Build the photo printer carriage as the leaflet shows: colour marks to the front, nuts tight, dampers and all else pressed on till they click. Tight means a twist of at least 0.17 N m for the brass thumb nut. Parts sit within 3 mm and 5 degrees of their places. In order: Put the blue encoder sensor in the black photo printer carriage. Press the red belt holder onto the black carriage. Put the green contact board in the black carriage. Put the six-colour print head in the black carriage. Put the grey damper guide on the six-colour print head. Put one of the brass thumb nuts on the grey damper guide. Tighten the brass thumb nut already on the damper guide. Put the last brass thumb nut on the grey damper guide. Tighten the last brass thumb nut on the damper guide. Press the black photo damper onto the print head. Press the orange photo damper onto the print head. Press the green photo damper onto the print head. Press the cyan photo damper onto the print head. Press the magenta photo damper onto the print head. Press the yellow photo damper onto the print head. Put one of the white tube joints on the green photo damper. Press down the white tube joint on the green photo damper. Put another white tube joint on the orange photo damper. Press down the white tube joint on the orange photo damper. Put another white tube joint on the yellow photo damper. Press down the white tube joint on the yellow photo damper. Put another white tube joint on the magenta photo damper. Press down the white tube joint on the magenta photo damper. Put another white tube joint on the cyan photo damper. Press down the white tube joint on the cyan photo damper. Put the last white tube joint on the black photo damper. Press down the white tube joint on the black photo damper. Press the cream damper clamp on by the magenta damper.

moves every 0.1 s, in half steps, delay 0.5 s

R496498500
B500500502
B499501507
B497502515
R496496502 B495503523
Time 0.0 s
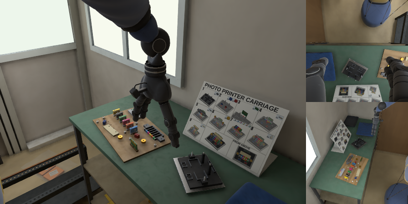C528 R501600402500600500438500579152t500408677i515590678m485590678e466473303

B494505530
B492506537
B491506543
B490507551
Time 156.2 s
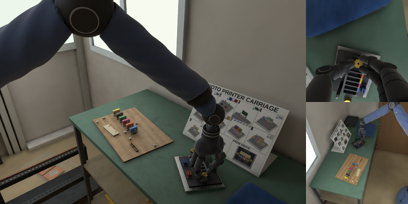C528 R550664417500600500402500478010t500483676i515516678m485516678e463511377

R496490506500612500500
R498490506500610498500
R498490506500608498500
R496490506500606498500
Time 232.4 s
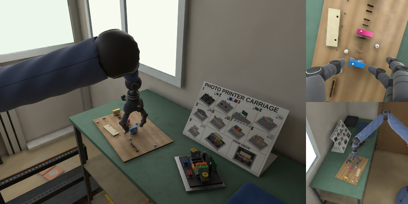C528 R472668503494599513573495568086t500458677i515590678m485542678e475539391

Rm500489500
Rt500502500m500489499
Rt500504499m500488498
Rt500506499m500486497
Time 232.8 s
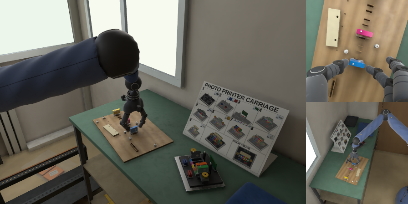C528 R472668504494599513573495568072t500468677i515590678m485534678e475539391

Rt500509498m500485496
Rt500511497m500484495
Rt500513496
hold
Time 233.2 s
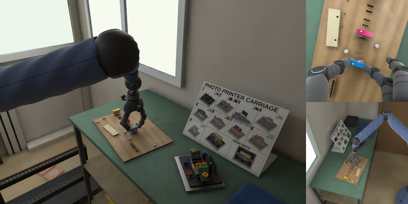C528 R472668503494599513573495568069t500468677i515590678m485528679e474539391

R498494500
R498474498
R504450494
R523436479500504500500
R543434461500508500500
R566438444500512500500
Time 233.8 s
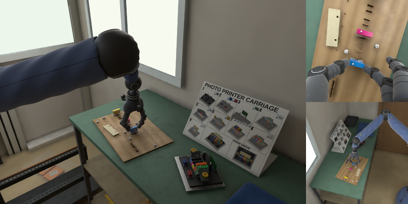C528 R472668503494599513573495568068t500468677i515590678m485527679e474539391

R582446430500514500500
R590458423500514500500
R594466421500514500500
R596472419500514500500
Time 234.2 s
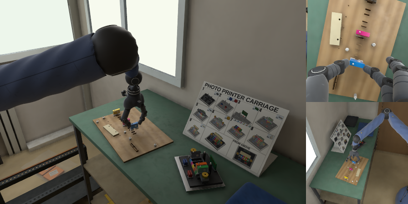C528 R475659502494599513574495567068t500469677i515590678m485528679e474535387

R594476421500514500500
R594482421500514500500
R594486421498514500500
R594488419498514498500
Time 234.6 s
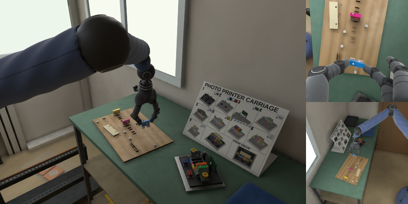C528 R491648487495599514580495560068t500469677i515590678m485528679e471528373

R590494423500514498500
R584500426500512498500
R578504434498512498500
R564510448498510498500
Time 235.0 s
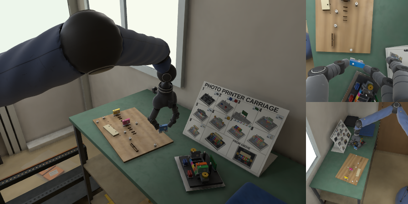C528 R513644470496599515586495551068t500469677i515590678m485528679e468525362

R551516457500508498500
R531524473
R514528486
R502518496
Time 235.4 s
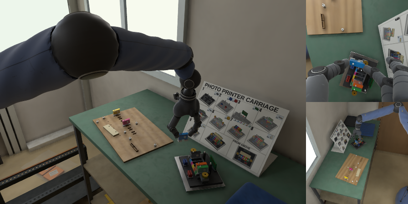C528 R533643452497599516591496542068t500469677i515590678m485528679e467525356

hold
hold
hold
hold
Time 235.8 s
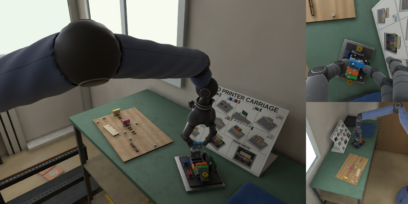C528 R545647442498599516593496537068t500469677i515590678m485528679e468528355

hold
R496498504
hold
hold
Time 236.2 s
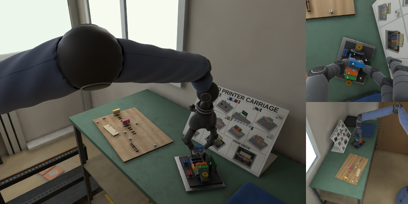C528 R546650441499599516593495537068t500469677i515590678m485528679e469530355

hold
R498506498506502502500
R498518496514502506500
R500522494518500509500
R500522494520500509500
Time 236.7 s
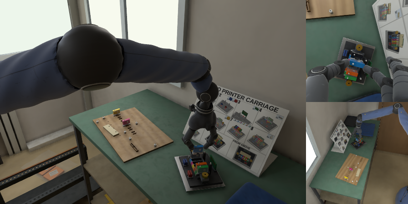C528 R546650442499599516593495537068t500469677i515590678m485528679e469530355

R498522496520500507500
R498518496516500506500
R498512496510502504500
R498504500
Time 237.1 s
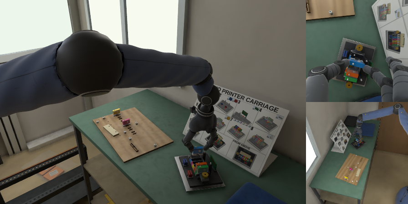C528 R546652441497598520593496536068t500469677i515590678m485528679e469533351

R496500498498500500500
R498498496
R500498498496500498500
R502500502494500498500
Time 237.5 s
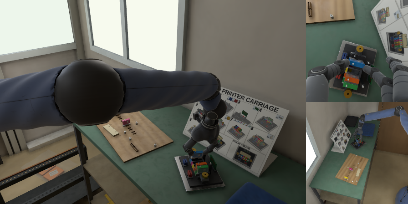C528 R546658440491594533593496536068t500469677i515590678m485528679e470543343

R496502508486500492500
R492504512480500485500
R492500510484500490500t500502500m500493498
Rt500503500m500489497
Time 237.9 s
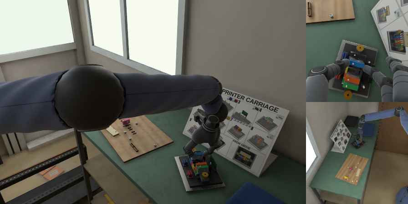C528 R546659440491594534594497535068t500469677i515590678m485528679e470544342

Rt500505500m500485496
Rt500508498m500484495
R496498500500500498500t500512497
R494500502500500496500t500516495m500485495
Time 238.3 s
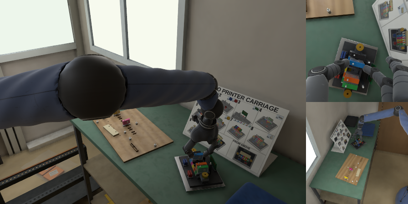C528 R546660441496597525593495535068t500469677i515590678m485528679e470540347

R494502502498500494500
R496504502
R496506502
R498508502
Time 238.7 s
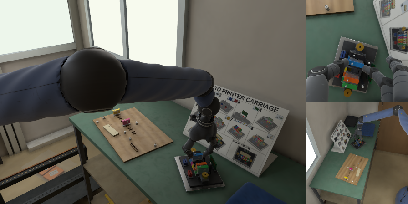C528 R546660441497597523593494535070t500466678i515590678m485526679e471539349

R498506502
Rt500502500m500493499
R498504500t500503500m500489497
R498500500t500504500m500485496
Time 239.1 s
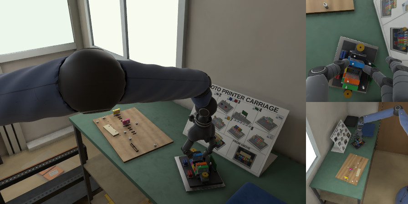C528 R546661441500598522593492536068t500468677i515590678m485527679e470539348

R498496500t500507499m500484495
Rt500510498
Rt500512497
R496498498
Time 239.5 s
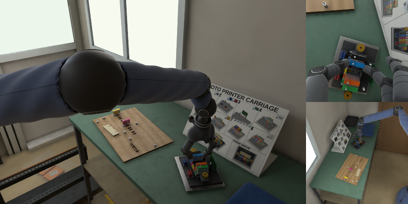C528 R546662441500598522593492536068t500468677i515590678m485528679e471540349

hold
hold
R498500500t500487500m500509500
Rt500485500m500510500
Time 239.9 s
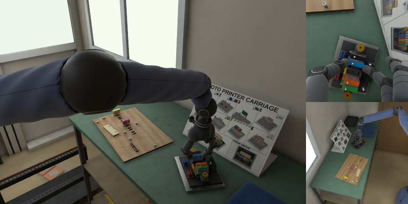C528 R546662441500598522593492536069t500467677i515590678m485527679e471539349

Rt500485500m500510500
Rt500492499m500508500
Rt500500499m500503500
Rt500503500m500501500
Rt500504501m500498500
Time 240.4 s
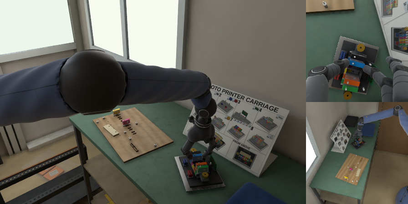C528 R546662441500598522593492536070t500467677i515590678m485528679e471540348

Rm500496500
Rt500501500m500494500
Rm500494500
Rm500495500
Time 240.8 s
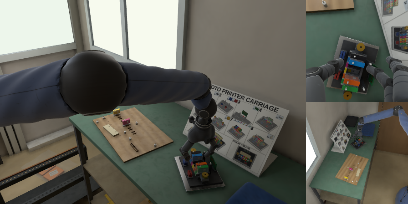C528 R546663441500598522593492535089t500453677i515590678m485538679e471540348

Rm500499499
Rm500506500
Rm500510500
Rm500512500
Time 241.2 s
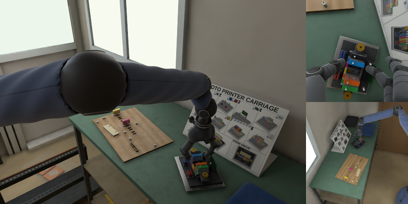C528 R546663441500598522593492535084t500456677i515590678m485535679e471540348

Rm500512500
Rm500511500
Rm500506501
Rm500497501
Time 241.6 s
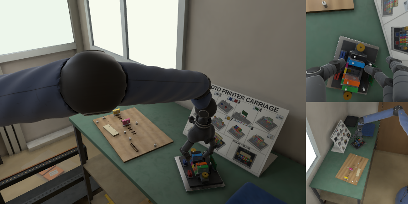C528 R546663441500598522593492535083t500456677i515590678m485534678e471540348

Rt500501500m500492500
hold
Rm500489498
Rm500487498
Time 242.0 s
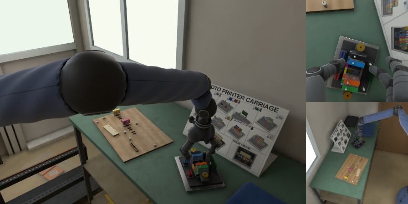C528 R546663441500598522593492535090t500456677i515590678m485547678e471540348

Rm500486497
Rm500492498
Rm500507501
Rm500515502
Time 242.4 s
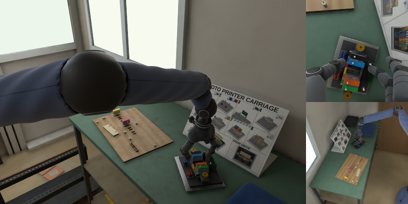C528 R546663441500598522593492535087t500457677i515590678m485542679e471540348

Rm500515502
Rm500515501
Rm500515501
Rm500510500
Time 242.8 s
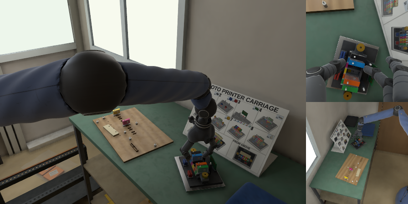C528 R546663441500598522593492535080t500457677i515590678m485529676e471540348

Rm500497500
Rm500489499
R498496500m500487499
hold
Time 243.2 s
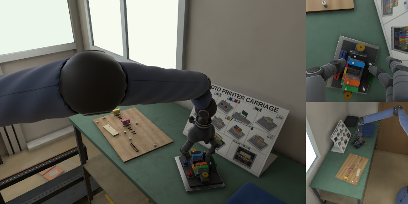C528 R546663441500598522593492535089t500457677i515590678m485547679e471540348

Rm500494499
hold
hold
R496474502
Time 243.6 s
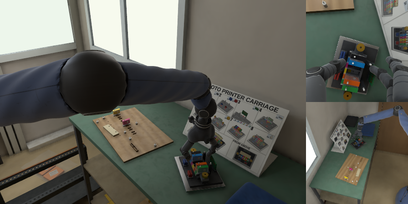C528 R546663441500598522593492535088t500458677i515590678m485545678e471540348

R492454506m500499500
R473450521498496500500
R451458545496494500500
R430468566496492500500
R418478578494488500500
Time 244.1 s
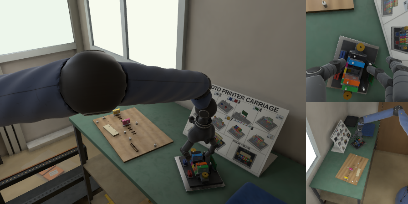C528 R546663441500598522593492535085t500457677i515590678m485538677e471540348

R412486581494486500500
R410490583494488500500e508488564
R408492583494488500500
R408494585494486500500
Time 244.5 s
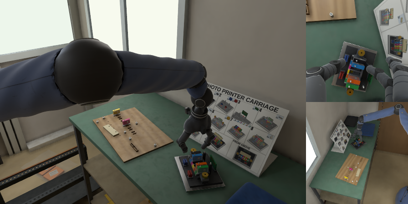C528 R541653446500598521592492538084t500457677i515590678m485538677e469534350

R410496585494486500500
R408498585494486500500
R408500585494488498500
R410502583494488498500
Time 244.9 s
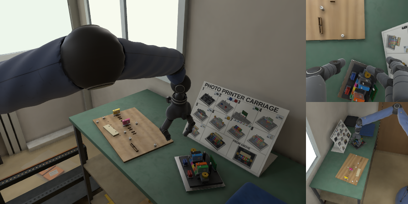C528 R523650463499599516589493546084t500457677i515590678m485538677e470530359

R410504583496488500500
R408506583494486500500
R412508581494486498500
R414512580496488498500
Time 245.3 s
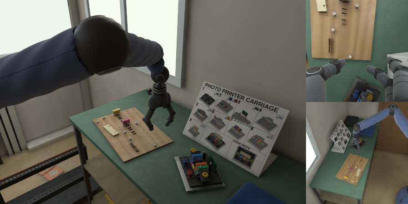C528 R503649482499599511583495555084t500457677i515590678m485538677e471529373

R422514572496490498500
R428514562496490498500
R440516552496492498500
R451522541498494498500
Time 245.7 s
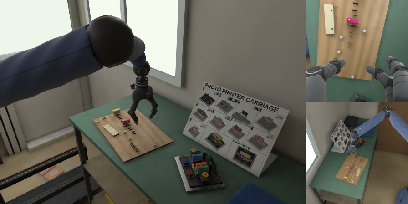C528 R484651501499600507578496563084t500457677i515590678m485538677e472531391

R469526525500496500500
R486526510500498500500
R494516502
hold
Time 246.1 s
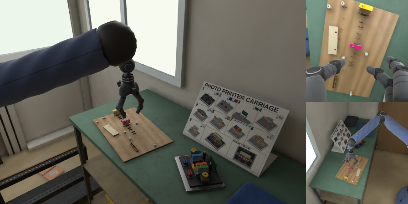C528 R467654517501600503572497569084t500457677i515590678m485538677e472537410

hold
hold
hold
R500496496
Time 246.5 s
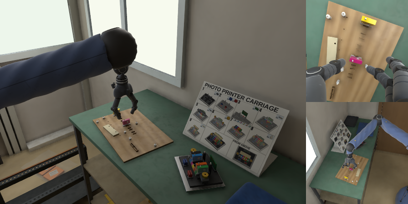C528 R460660524501600501570498572084t500457677i515590678m485538677e471543419

R500496494
R500496494
hold
hold
R498512496
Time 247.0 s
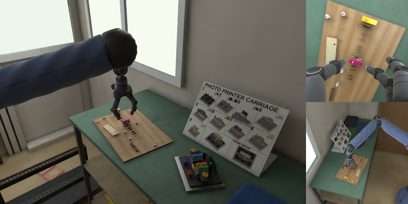C528 R459661524501600502569498572084t500457677i515590678m485538677e471543420

R498528496
R500530498
R500522498
R498510498
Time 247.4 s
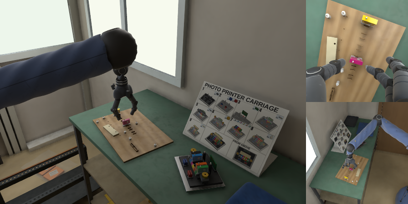C528 R460661523501600502570498572084t500457677i515590678m485538677e471543419

hold
hold
hold
hold
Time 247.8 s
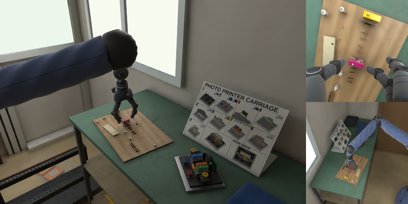C528 R460667523501600501570498572084t500457677i515590678m485538677e471544420

Rt500513500m500491501
hold
Rm500491501
Rm500491500
Rt500503499m500490500
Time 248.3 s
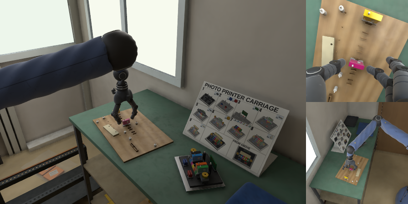C528 R460668523501600502570498572084t500457677i515590678m485538677e471545420

Rt500505498m500489499
Rt500508497m500487497
Rt500510497m500485496
Rt500511497
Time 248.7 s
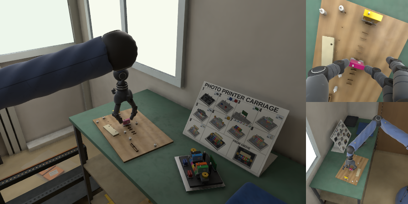C528 R460668523501600502570498572070t500468677i515590678m485531679e471545420

Rt500512497
hold
hold
R500474496
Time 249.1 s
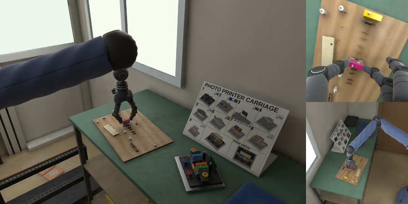C528 R460668523502600502570498572069t500468677i515590678m485528680e471545420

R504452492500502500500
R521438477500504500500
R541438457500506500500e503472454
R562442438502508500500
R576452424500510500500
R582458416500512500500
